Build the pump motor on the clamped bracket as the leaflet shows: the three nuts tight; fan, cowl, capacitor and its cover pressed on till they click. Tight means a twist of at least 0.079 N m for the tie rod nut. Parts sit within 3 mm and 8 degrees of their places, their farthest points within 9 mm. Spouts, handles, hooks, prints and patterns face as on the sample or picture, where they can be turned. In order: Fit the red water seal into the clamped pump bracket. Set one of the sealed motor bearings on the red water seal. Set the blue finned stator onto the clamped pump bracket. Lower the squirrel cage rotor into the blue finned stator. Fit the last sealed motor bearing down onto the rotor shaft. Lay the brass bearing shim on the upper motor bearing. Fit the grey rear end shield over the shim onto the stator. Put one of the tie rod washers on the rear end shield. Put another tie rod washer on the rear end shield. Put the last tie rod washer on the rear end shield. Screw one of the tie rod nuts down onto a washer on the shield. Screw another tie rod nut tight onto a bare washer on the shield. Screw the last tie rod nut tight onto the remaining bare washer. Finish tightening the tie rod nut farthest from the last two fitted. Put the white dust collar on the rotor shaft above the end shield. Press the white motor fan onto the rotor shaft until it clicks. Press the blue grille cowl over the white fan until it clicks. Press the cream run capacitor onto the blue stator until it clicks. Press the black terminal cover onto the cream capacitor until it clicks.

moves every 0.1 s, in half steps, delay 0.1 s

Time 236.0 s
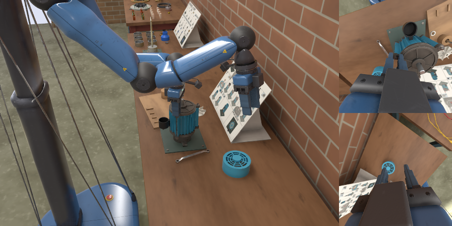C533 R563634463520597483436500423046e477607473 L503677526500600500522500597015e433623563

L498500501500390500500
L497500499500386500500
L497500499500386500500
L498500501500388500500
L500500500500388500500
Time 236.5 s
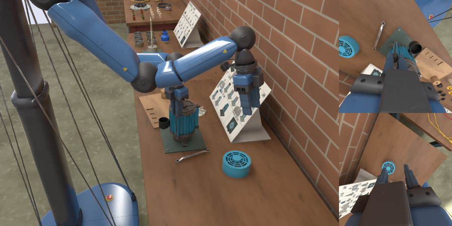C533 R563634463520597483436500423046e477607473 L503677526500600500426500567015e433623563

L500500500500386500500
L500500500498386501500
L500498500498388501500
L498498501501388502500
L499500503501386502500
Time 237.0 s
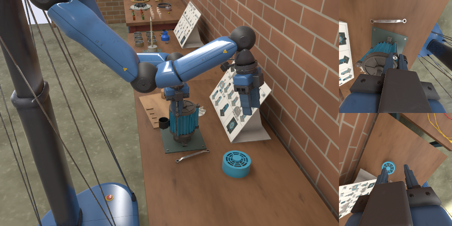C533 R563634463520597483436500423046e477607473 L503677526500600500406500466015e433623563

L500500500500386500500
L500500500500386500500
L500500500500388500500
L498500501500388500500
L498500501500386500500
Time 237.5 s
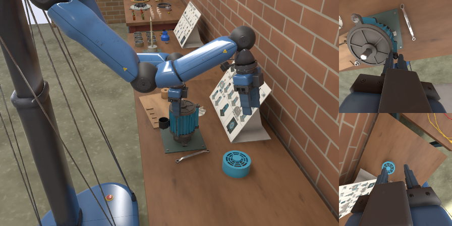C533 R563634463520597483436500423046e477607473 L503677526500600500487500401015e433623563

L498500501500386500500
L500500500498388501500
L500500500498388501500
L498500501500386500500
L500500500500386500500
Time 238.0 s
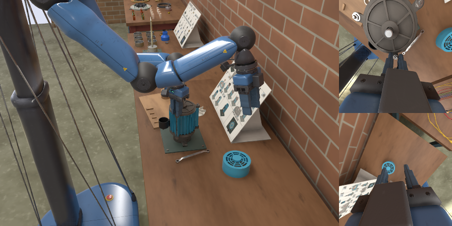C533 R563634463520597483436500423046e477607473 L503677526500600500582500442015e433623563

L500498500500386500500
L500498500500394500491
L500500500500436500500
L500500500500478500500
hold
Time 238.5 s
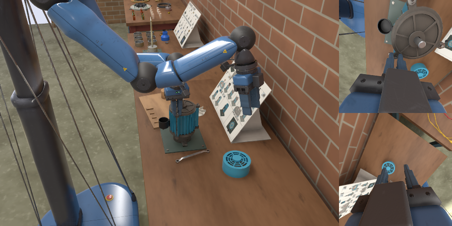C533 R563634463520597483436500423046e477607473 L503677526500600500598500522009e433623563

hold
hold
L500500500500502500497
L500500500500500500497
L500500500500500500497
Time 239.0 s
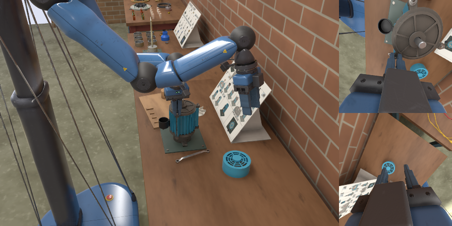C533 R563634463520597483436500423046e477607473 L503677526500600500598500522008e433623563

L500500500500500500497
L500500500500500500497
L500500500500508500497
L500500500500548500497
L500500500500592500497
L500500500500610500497
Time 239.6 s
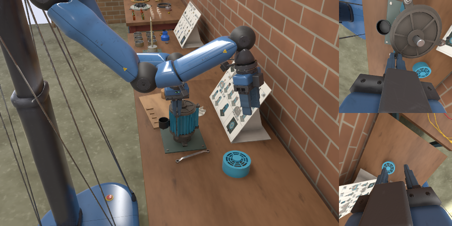C533 R563634463520597483436500423046e477607473 L503677526500600500600500506008e433623563

L498500501500612500497
L498500501500612500497
L498500501500614500500
L498500501500614500500
L498500501500614500500
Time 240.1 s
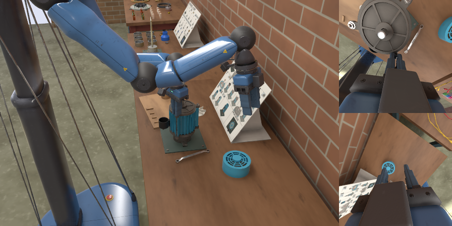C533 R563634463520597483436500423046e477607473 L503677526500600500553500415008e433623563

L498500501500614500500
L498500501500612500500
L498500501502612499500
L498500501502614499500
L498500501500614500500
